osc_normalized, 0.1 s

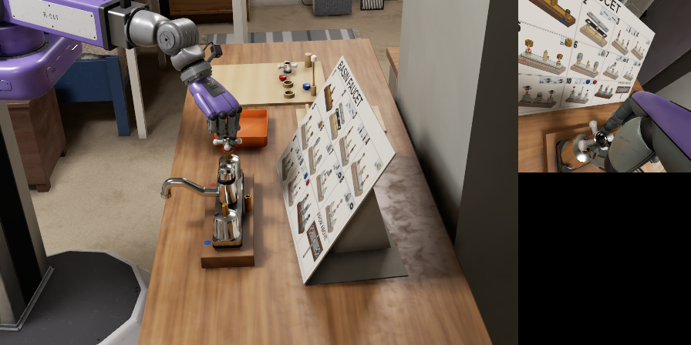R 605 -269 143, -1 0 -100, 78 -62 -1, 2, tips 16 30 122, 16 62 122, 7 33 70, -8 29 64, -17 31 57. Camera 832 -1480 824, -11 84 -53, 99 11 -4

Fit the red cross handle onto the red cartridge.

[0.000, 0.000, -0.007, 0.000, 0.000, 0.000, 1.00, 0.000, 0.000, 0.000, 0.000, 0.000, 0.000, 0.000, 0.000, 0.000, 0.000, 0.000, 0.000, 0.000, 0.000, 0.000]
